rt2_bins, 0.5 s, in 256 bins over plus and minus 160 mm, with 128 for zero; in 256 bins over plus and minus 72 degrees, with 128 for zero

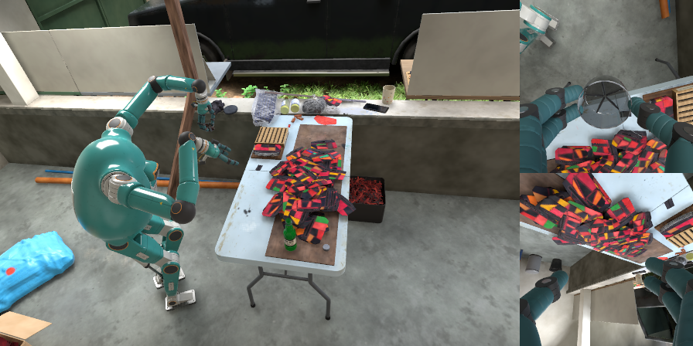R 529 -197 378, 70 11 -71, -15 99 0, 85, tips 0 -52 146, 12 50 147, -12 50 147. L 504 221 312, 1 0 -100, 77 64 1, 49, tips 0 33 145, 12 -33 146, -12 -34 146. Base. Camera 362 -1397 1312, 18 73 -66, 94 -32 -11

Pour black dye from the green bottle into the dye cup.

0 128 128 128 128 128 128 84 128 128 128 128 128 128 128 128 128 128 128 128 128 128 128 187 128 128 128 128 128 128 128 128 128 177 168 102
